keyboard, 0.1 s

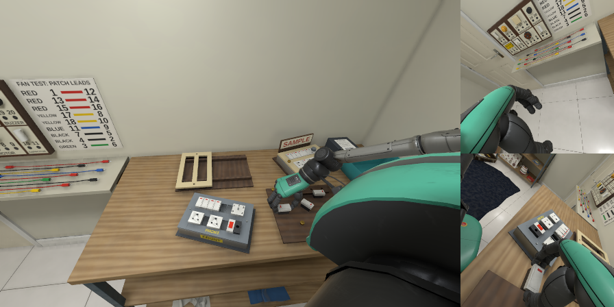R 190 527 378, 0 100 -2, -99 0 -10, 41, tips 15 17 124, 24 73 126, 6 73 125, -11 42 56, -22 42 51. L -656 258 -61, 1 100 0, 58 0 -81, 55, tips 15 -12 124, 24 -81 126, 6 -82 125, -10 -40 66, -21 -39 60. Base. Head -35 37. Camera 636, 1 61 79, 100 -1 0

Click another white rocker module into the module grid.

R> a8 w1 e4 x15
